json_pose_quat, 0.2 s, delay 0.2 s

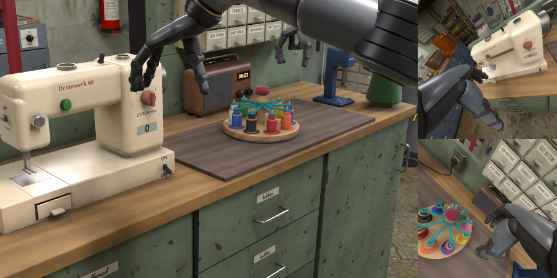R 578 -349 213, 1 0 -100, 99 -13 1, 60, tips 17 8 124, 27 84 124, 6 85 125, -13 40 67. L 529 355 295, 0 0 -100, -98 -21 0, 96, tips 17 13 122, 29 -106 123, 6 -107 125, -18 -107 121. Camera -10 1158 538, 47 -82 -34, -86 -50 1
{"right": {"position": [0.578, -0.349, 0.213], "rotation": [0.003, 0.751, 0.661, 0.002], "gripper": 0.060, "thumb": [0.017, 0.008, 0.124], "index": [0.027, 0.084, 0.124], "middle": [0.006, 0.085, 0.125], "ring": [-0.013, 0.040, 0.067]}, "left": {"position": [0.529, 0.355, 0.295], "rotation": [0.002, -0.777, 0.629, -0.001], "gripper": 0.096, "thumb": [0.017, 0.013, 0.122], "index": [0.029, -0.106, 0.123], "middle": [0.006, -0.107, 0.125], "ring": [-0.018, -0.107, 0.121]}}

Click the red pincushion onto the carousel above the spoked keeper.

{"done": true}
